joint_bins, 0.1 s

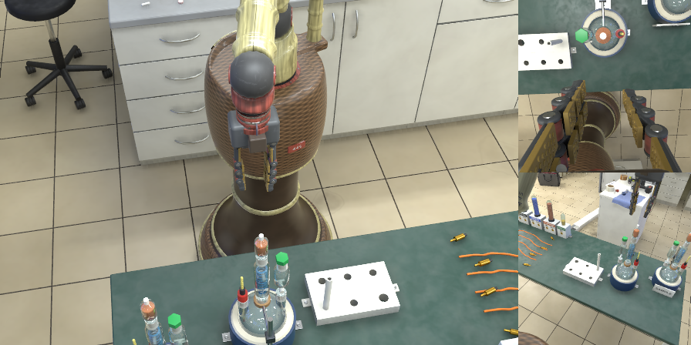R joints 32 24 11 63 0 82 -14, 600 -351 524, 0 0 -100, -31 -95 0, 42. Torso joints 298. Camera 1405 -765 1568, -59 31 -75, 48 88 -1

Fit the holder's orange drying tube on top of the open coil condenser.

128 127 128 129 128 128 128 81 128
